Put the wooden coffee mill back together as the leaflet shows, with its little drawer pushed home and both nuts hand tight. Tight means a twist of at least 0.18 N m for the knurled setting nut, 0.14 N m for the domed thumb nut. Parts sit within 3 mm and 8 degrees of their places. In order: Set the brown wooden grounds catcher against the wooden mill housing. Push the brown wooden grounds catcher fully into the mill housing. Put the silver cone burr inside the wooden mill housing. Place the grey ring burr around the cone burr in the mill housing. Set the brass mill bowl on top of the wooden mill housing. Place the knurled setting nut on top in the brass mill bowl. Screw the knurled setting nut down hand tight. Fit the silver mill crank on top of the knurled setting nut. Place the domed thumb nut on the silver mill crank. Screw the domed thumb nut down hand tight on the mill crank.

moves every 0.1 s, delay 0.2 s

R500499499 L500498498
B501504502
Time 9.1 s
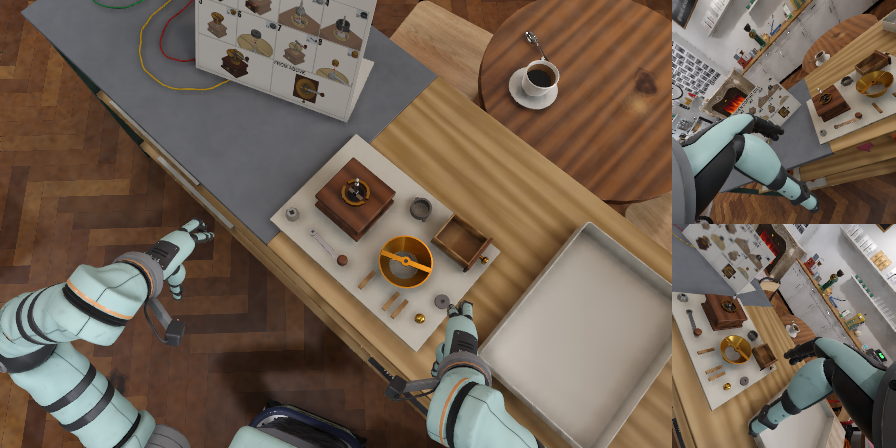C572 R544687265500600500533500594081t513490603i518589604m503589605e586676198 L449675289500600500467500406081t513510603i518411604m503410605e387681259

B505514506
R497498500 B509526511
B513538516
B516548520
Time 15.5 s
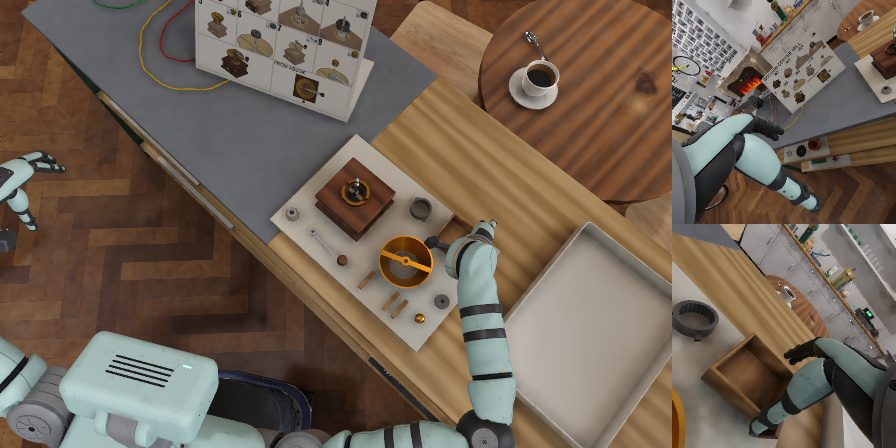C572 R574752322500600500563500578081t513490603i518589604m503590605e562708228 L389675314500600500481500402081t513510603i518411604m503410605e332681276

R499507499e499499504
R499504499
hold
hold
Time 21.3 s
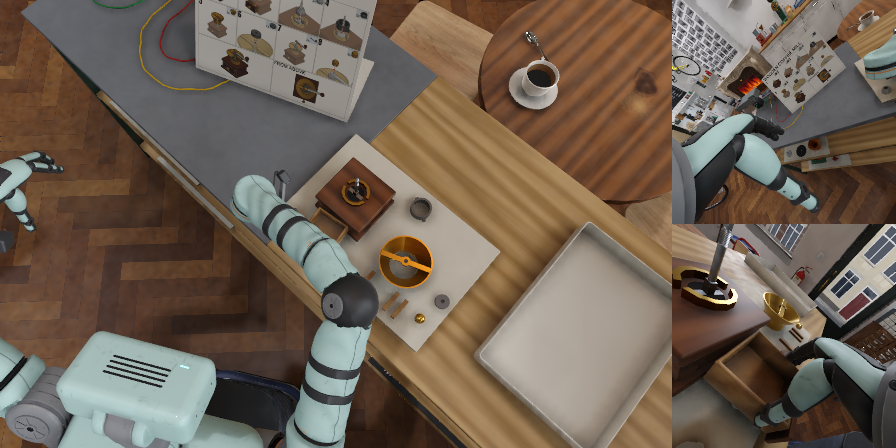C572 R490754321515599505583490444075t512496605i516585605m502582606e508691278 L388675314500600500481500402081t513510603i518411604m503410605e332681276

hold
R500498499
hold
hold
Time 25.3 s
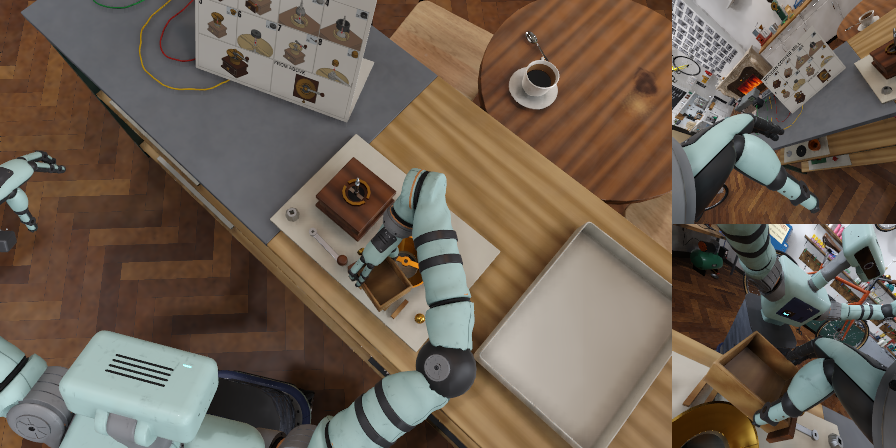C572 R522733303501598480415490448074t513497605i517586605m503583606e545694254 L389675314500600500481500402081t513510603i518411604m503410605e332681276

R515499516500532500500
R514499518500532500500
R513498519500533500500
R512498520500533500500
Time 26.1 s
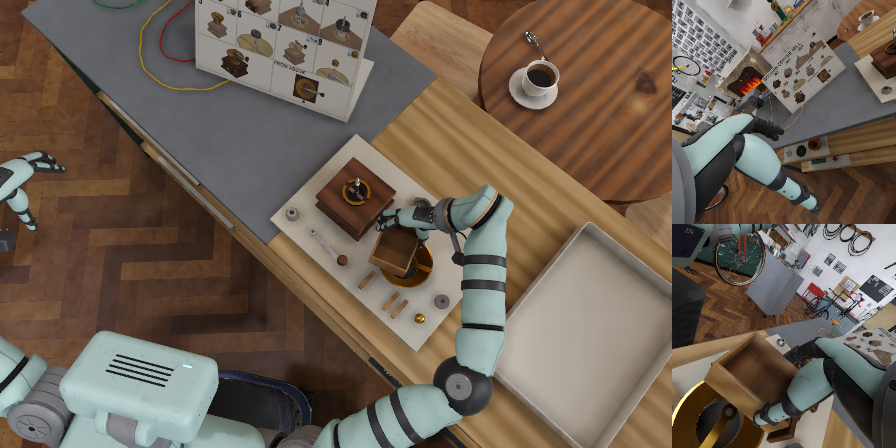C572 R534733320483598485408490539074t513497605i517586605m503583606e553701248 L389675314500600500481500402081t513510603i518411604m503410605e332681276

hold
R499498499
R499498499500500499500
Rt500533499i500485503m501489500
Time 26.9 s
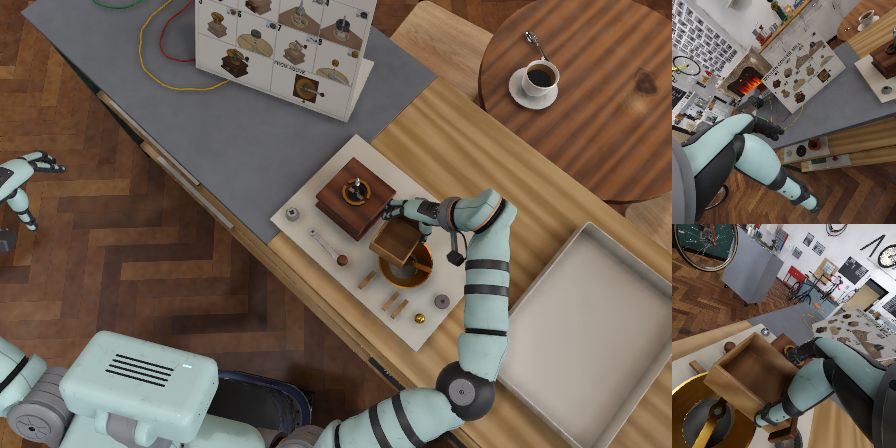C572 R536734324482598489417491556074t511497605i518586605m504583606e554702246 L389675314500600500481500402081t513510603i518411604m503410605e332681276

Rt503533499 B526473501
B533465501
B536462501
B535463501
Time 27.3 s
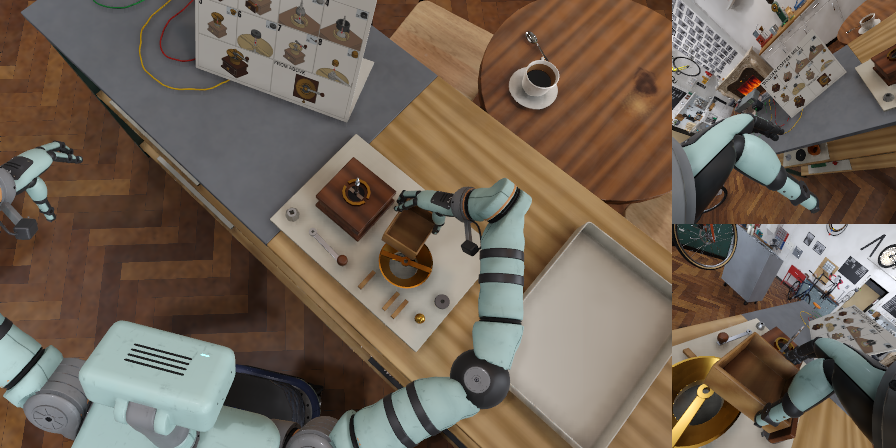C572 R542733328482598490417491555074t511497605i518586605m504583606e562702252 L395675318501600500481500402081t513510603i518411604m503410605e340681281

B529468500
B521477500
B511488500
Rt504533499m500489500
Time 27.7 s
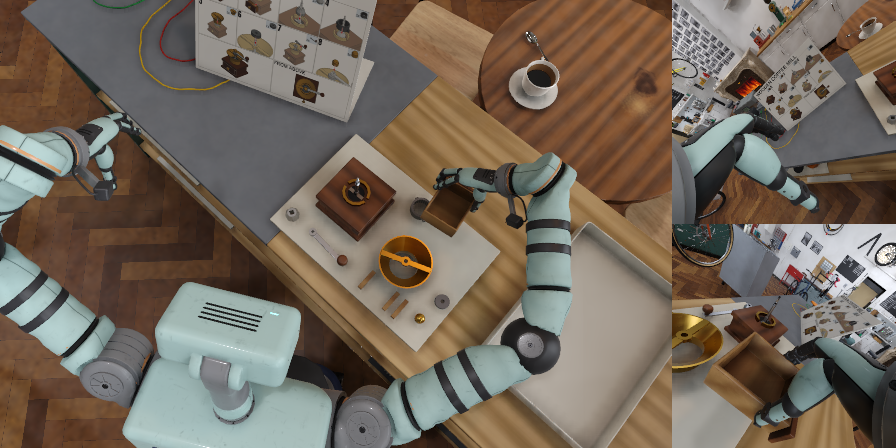C572 R564734342481598489417490555074t511497605i518586605m504583606e580701263 L417675332500600500481500402081t513510603i518411604m503410605e358681292

hold
hold
hold
hold
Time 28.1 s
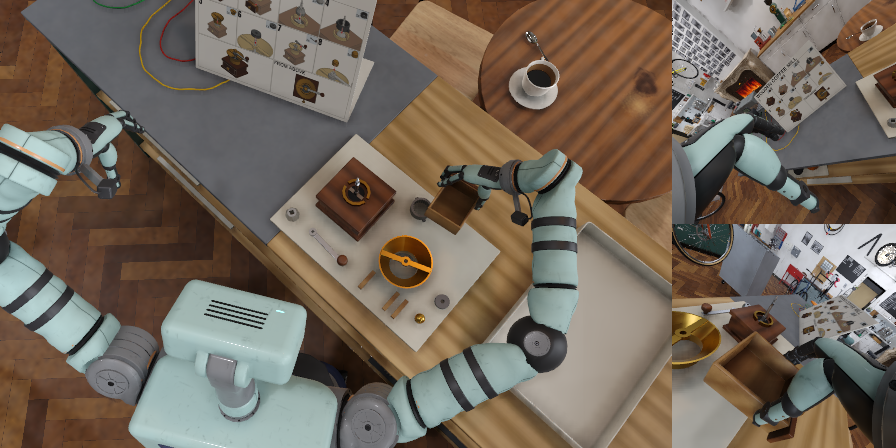C572 R565733342482598490417491555074t513497605i518586605m504583606e584701265 L417675332500600500481500402081t513510603i518411604m503410605e361681294

hold
hold
hold
hold
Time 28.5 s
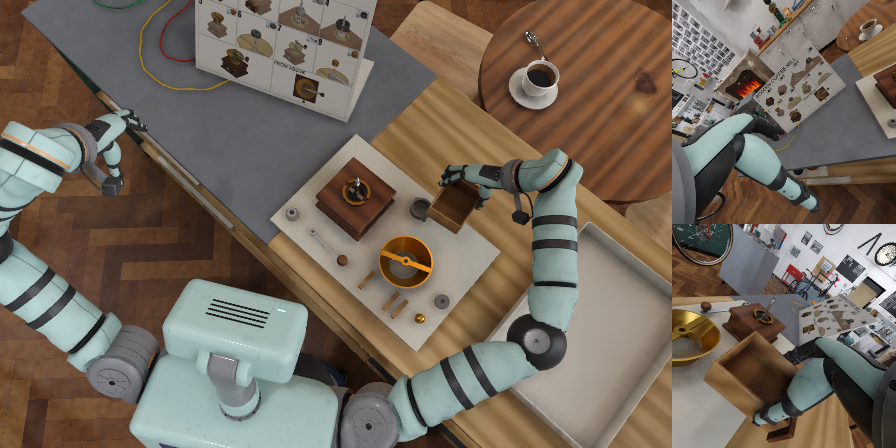C572 R566734343482598489417491555074t513497605i518586605m504583606e584702265 L418675333500600500481500402081t513510603i518411604m503410605e361681294

R495501510
R490504523
R486507534
R482508540
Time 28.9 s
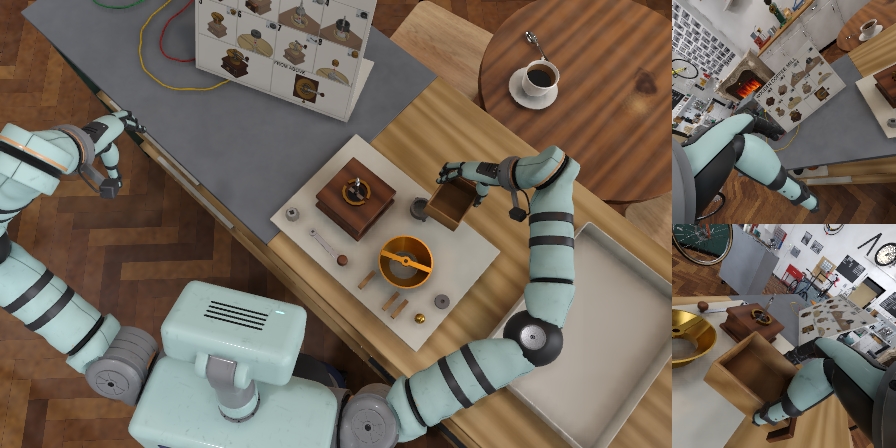C572 R564734346482598489417490555074t513497605i518586605m504583606e583702267 L418675333500600500481500402081t513510603i518411604m503410605e361681294

R477509540
R473509537
R469508534
R466509530501501499500
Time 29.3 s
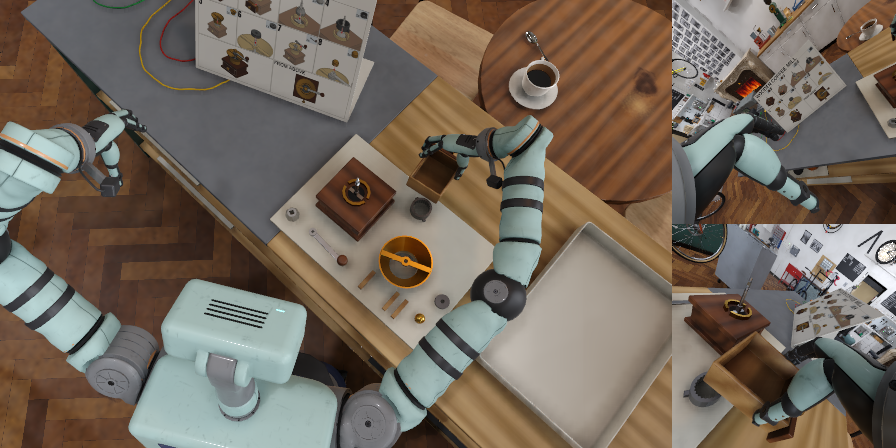C572 R557738361481598489417491555074t513497605i518586605m503583606e571705285 L418675333500600500481500402081t513510603i518411604m503410605e361681294

R464513526
R466516521
R476520510
R487520499
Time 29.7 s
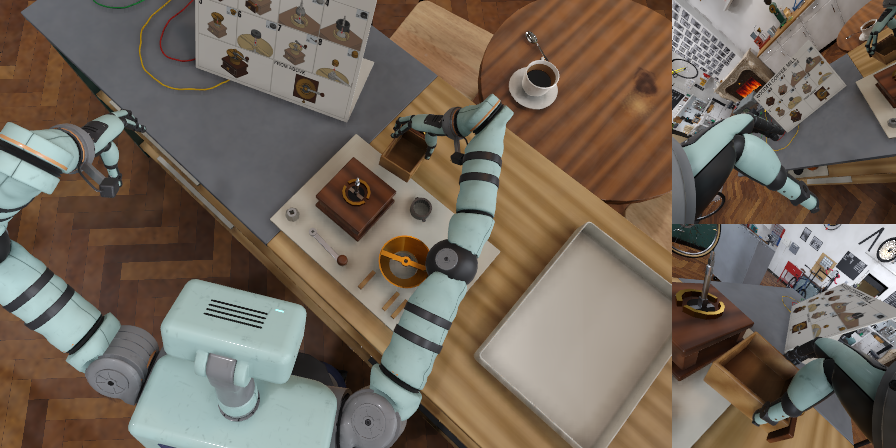C572 R540744377482598489417491556074t513497605i518586605m503583606e553712299 L418675333500600500481500402081t513510603i518411604m503410605e361681294

R495512493t501533499i500486503
R498504494
R499501496
hold
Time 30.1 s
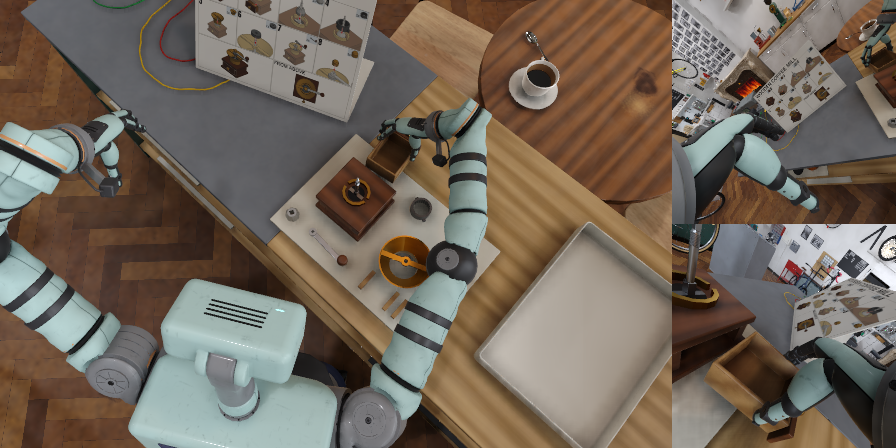C572 R535752378482598489417491556074t513498605i518585605m503583606e554715300 L418675333500600500481500402081t513510603i518411604m503410605e361681294

hold
R499498497
hold
hold
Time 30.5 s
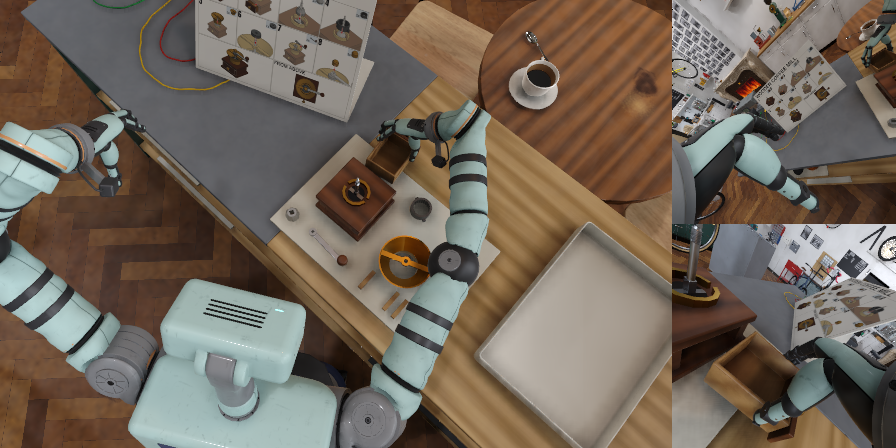C572 R535752378482598489417491556074t513498605i518586605m504583606e555715299 L418675333500600500481500402081t513510603i518411604m503410605e361681294

hold
hold
R500499496
R500499495
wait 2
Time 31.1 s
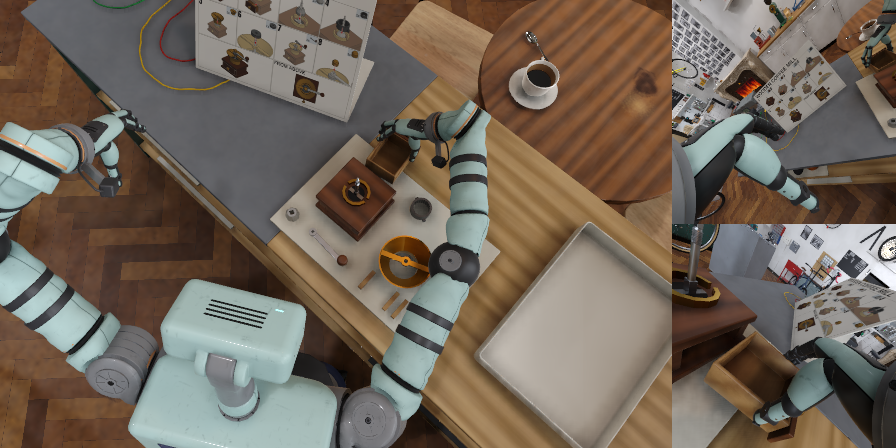C572 R535752378482598490417491556074t513498605i518586605m504583606e555715299 L418675333500600500481500402081t513510603i518411604m503410605e361681294

hold
hold
R499500495
R498500493500501501500
R498500493
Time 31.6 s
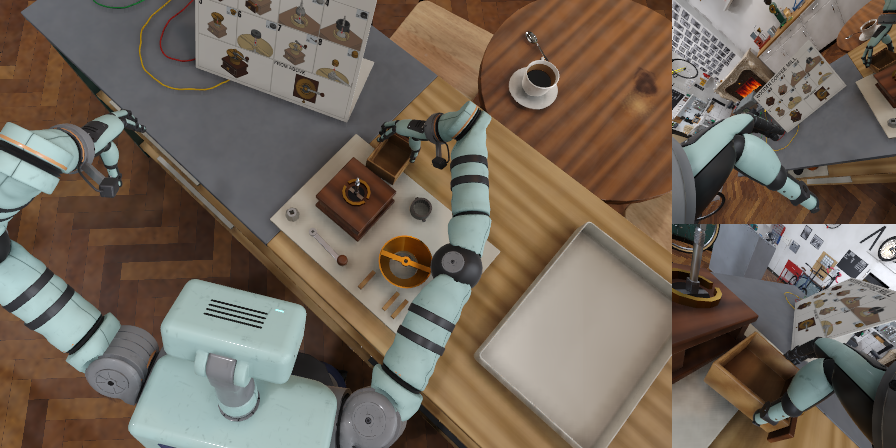C572 R535752377482598490417491556074t513498605i518586605m504583606e556714298 L418675333500600500481500402081t513510603i518411604m503410605e361681294

R497500493
R496499493
R496499493500500501500
R497500495
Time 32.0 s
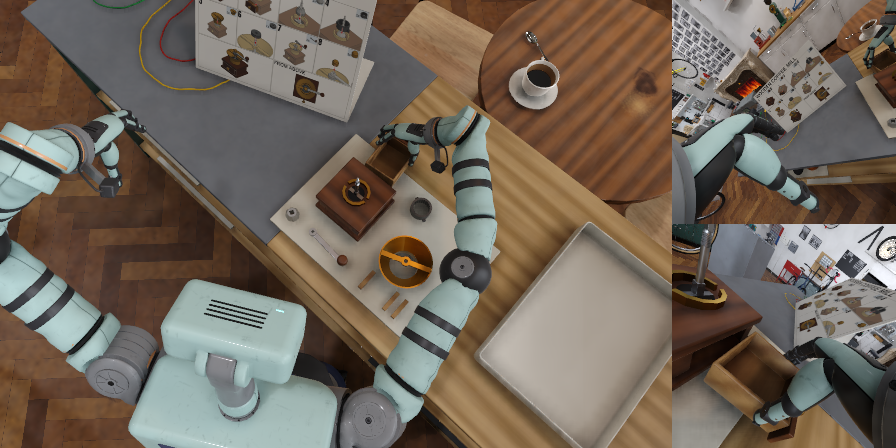C572 R534753375481598490418490556074t513498605i518586605m504583606e560714296 L418675333500600500481500402081t513510603i518411604m503410605e361681294

R498502496
R498503497
R498502497
R498499495502500498500
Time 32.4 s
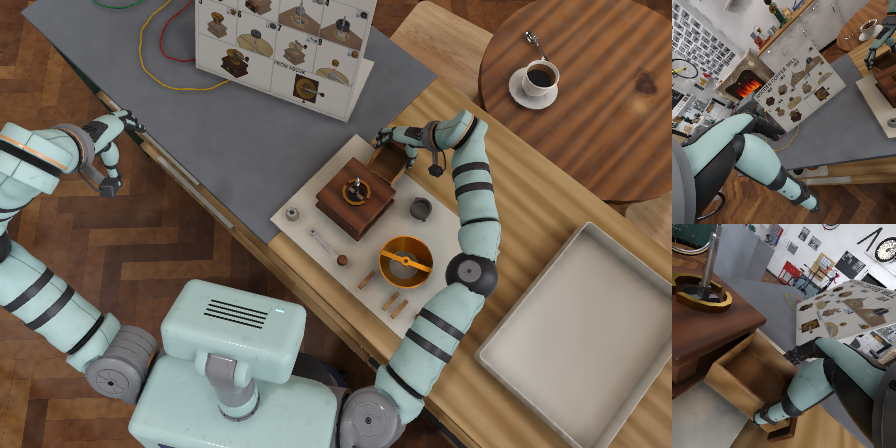C572 R533754374480598490418490557074t513498605i518586605m504583606e563713294 L418675333500600500481500402081t513510603i518411604m503410605e361681294

R497496494503500497500
R497494494504500497500
R496494494504500497500
R496496495503500498500
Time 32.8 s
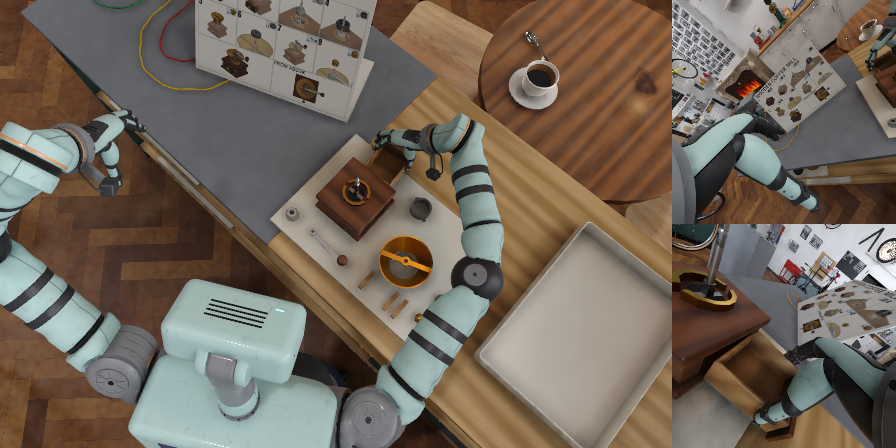C572 R532754373483598492418490556074t513498605i518586605m504583606e565712292 L418675333500600500481500402081t513510603i518411604m503410605e361681294

R497497497
R497498498
R497499499
R497498498
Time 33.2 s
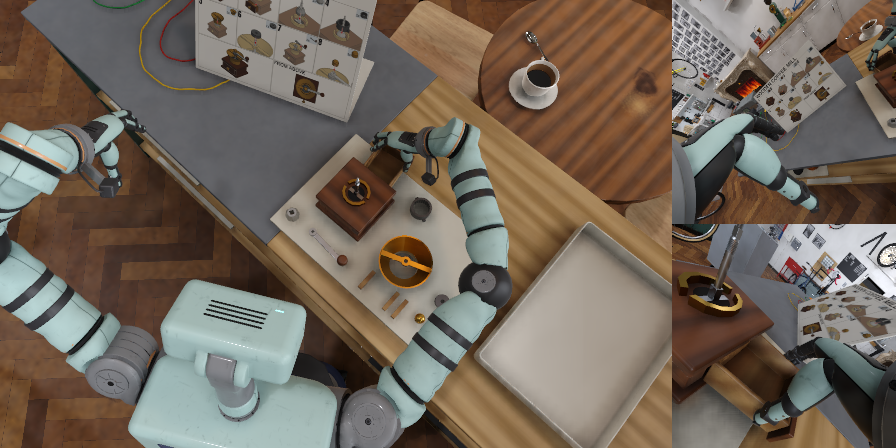C572 R531753372486599496418490556074t513498605i518586605m504583606e567710290 L418675333500600500481500402081t513510603i518411604m503410605e361681294

R496498495501501500500
R497498493501503500500
R499498492500504500500
R500498493500505500500t503532499i499487503m500487500
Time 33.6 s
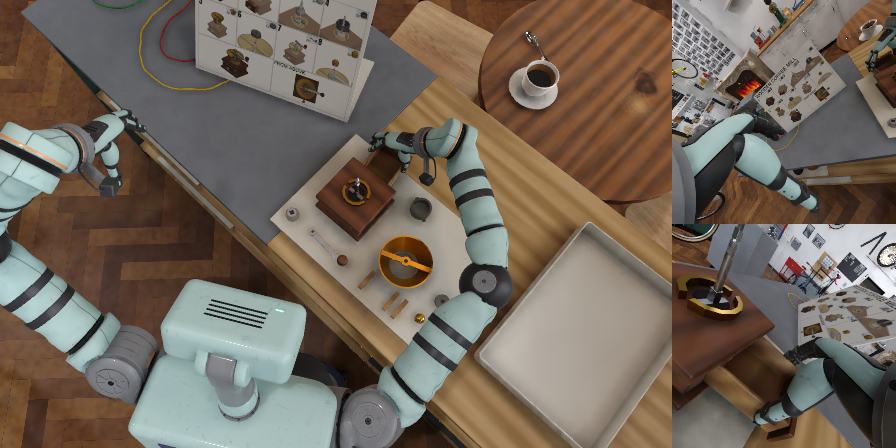C572 R530753371486599497418490556074t512498605i518586605m504583606e568710289 L418675333500600500481500402081t513510603i518411604m503410605e361681294

R499498493500505500500
R498499493500504500500
R498499493500503500500
R497498494
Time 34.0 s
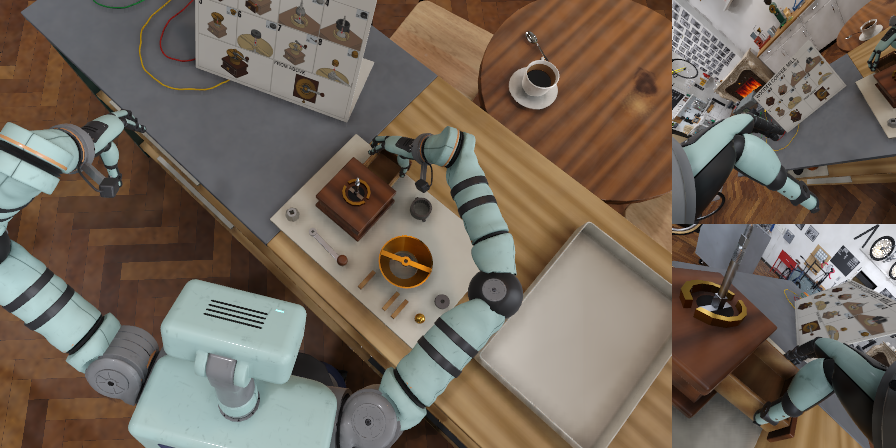C572 R529753368486599498422490562074t513498605i518586605m504583606e571708285 L418675333500600500481500402081t513510603i518411604m503410605e361681294

R496498494
R496499494
R496499494
R496498495
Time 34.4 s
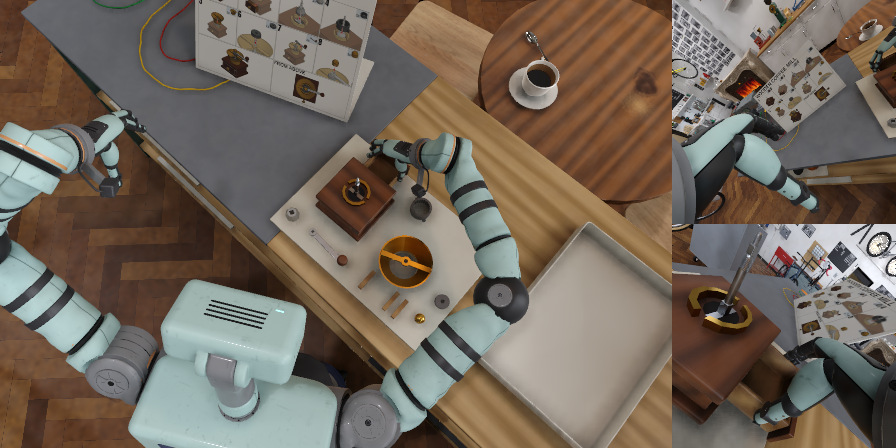C572 R528753366486599498424490564074t513498605i518586605m503583606e573707283 L418675333500600500481500402081t513510603i518411604m503410605e361681294

R496498495
R496499494
R496499494
R496499495
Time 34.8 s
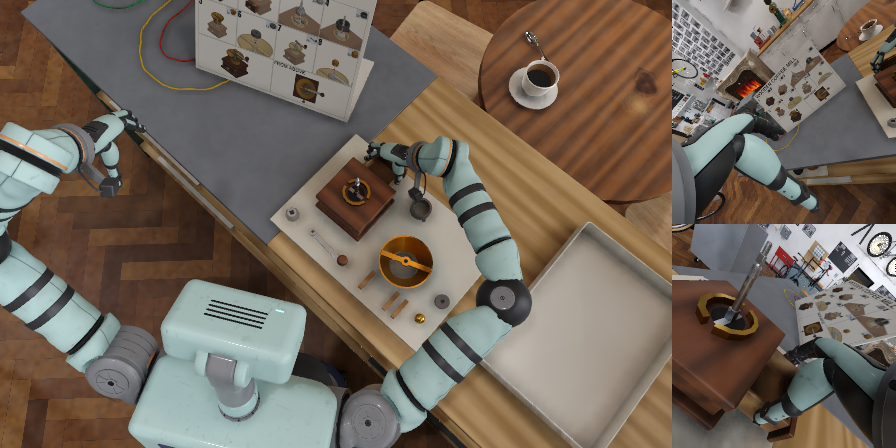C572 R527753364486599498424490564074t513498605i518586605m503583606e574707282 L418675333500600500481500402081t513510603i518411604m503410605e361681294

R496499495e499497500
R496499494
R496499494
R497499496
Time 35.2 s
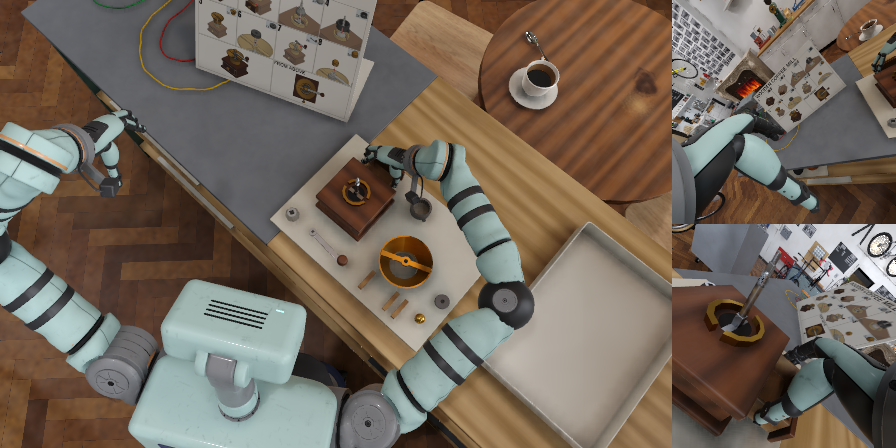C572 R525753363486599498424490564074t512498605i518586605m503583606e574705281 L418675333500600500481500402081t513510603i518411604m503410605e361681294

hold
R499499498
hold
Rt502527500i500489503m500489500
Rt501511501i500495501m500495500
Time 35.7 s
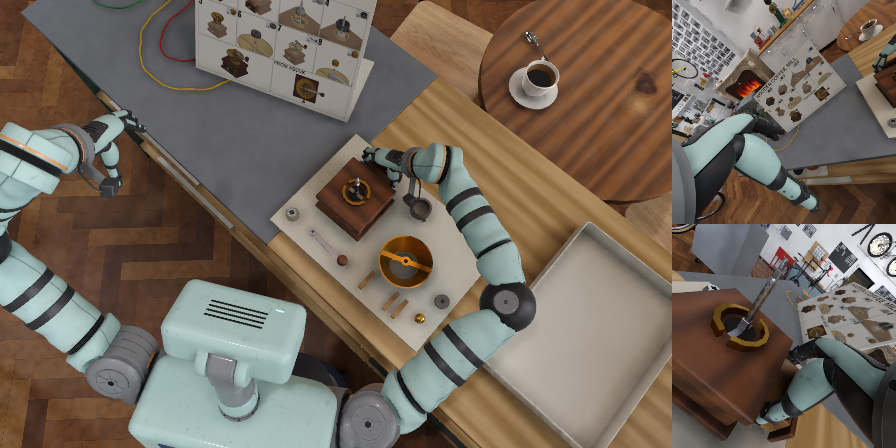C572 R524753361486599498424490564074t512498605i517586605m503583606e575705280 L418675333500600500481500402081t513510603i518411604m503410605e361681294

R500498499t500499500i500501500m500501500
Rt500499500m500501500
Rt500499500i500501499m500502500
Rt500499500m500502500
Rt500498500m500502500
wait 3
R500499498t500501500i500502499
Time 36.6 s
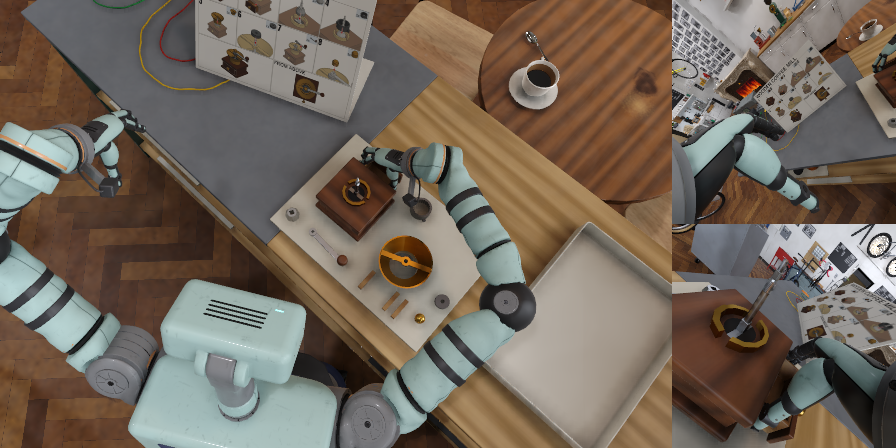C572 R524753361486599498424490564081t512493604i517587605m503587606e575705280 L418675333500600500481500402081t513510603i518411604m503410605e361681294

hold
hold
hold
hold
Ri501502499
hold
Ri501503499
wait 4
Ri500501500
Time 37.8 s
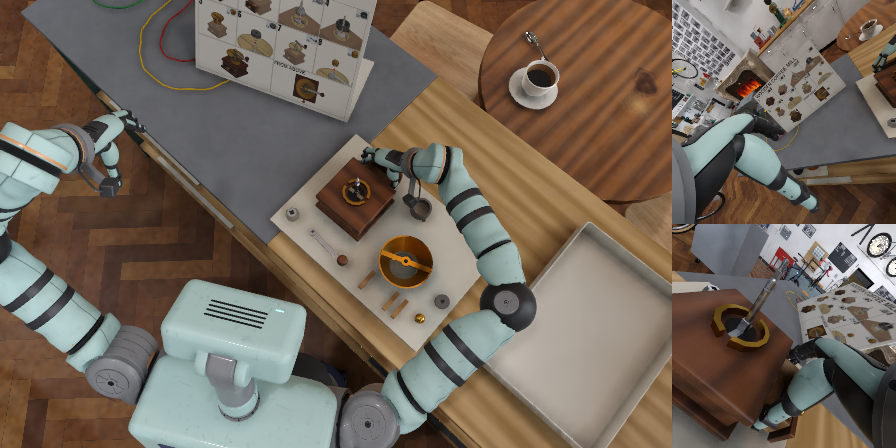C572 R524753361486599498424490564081t512494604i518589604m503587606e575705280 L418675333500600500481500402081t513510603i518411604m503410605e361681294

hold
Ri499499500
hold
Rt500499500i500499500
Rt500497499i500501500m500502500
Rt501497499m500502499
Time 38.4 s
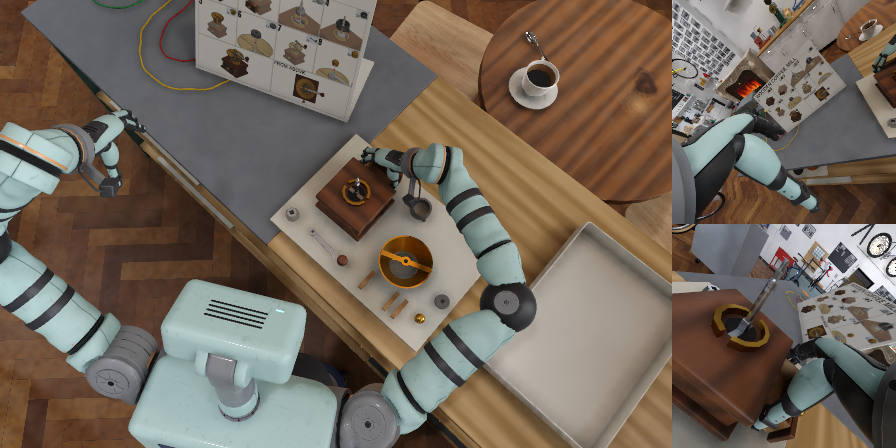C572 R524753361486599498424490564081t512493604i517588604m503587606e575705280 L418675333500600500481500402081t513510603i518411604m503410605e361681294

Rt501497499m500502499
hold
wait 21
R500497499
R500486504
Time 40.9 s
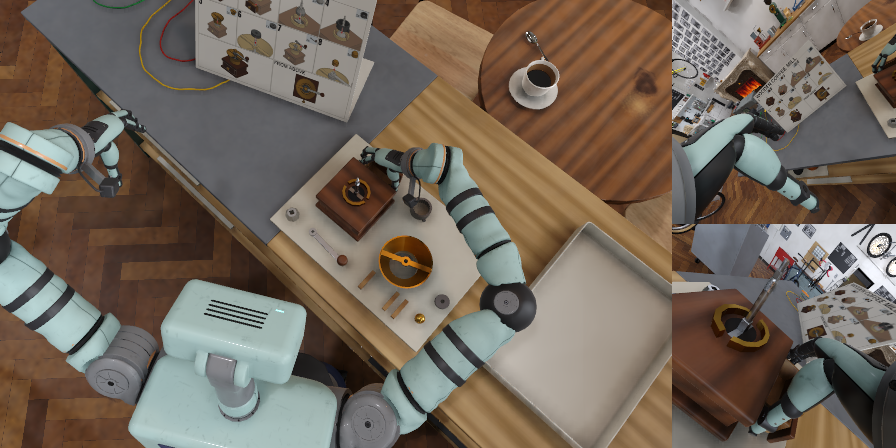C572 R524753361486599498424490564081t513490603i517589604m503589605e575705280 L418675333500600500481500402081t513510603i518411604m503410605e361681294

R500474510
R501478521
R503490533
R503500539
